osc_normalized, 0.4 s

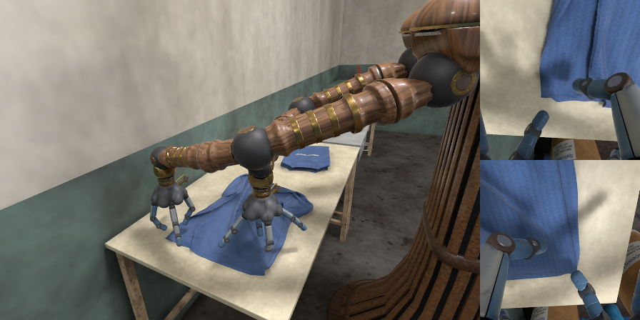R 498 319 881, -1 -1 -100, -61 79 0, 60, tips 0 -40 179, 146 0 157, 0 39 179, -144 0 159. L 862 345 866, 0 0 -100, -70 -72 0, 60, tips 0 40 179, 146 0 157, 0 -40 179, -143 0 160. Base. Camera 219 1002 1492, 42 -82 -39, -90 -43 -6

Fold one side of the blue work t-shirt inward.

[0.024, 0.213, -0.119, 0.002, 0.001, 0.170, 0.39, 0.000, 0.000, 0.000, 0.000, 0.000, 0.000, 0.000, 0.000, 0.000, 0.000, 0.000, 0.000, 0.027, -0.049, -0.040, -0.003, 0.008, -0.021, 0.39, 0.000, 0.000, 0.000, 0.000, 0.000, 0.000, 0.000, 0.000, 0.000, 0.000, 0.000, 0.000, 0.000, 0.000, 0.000]
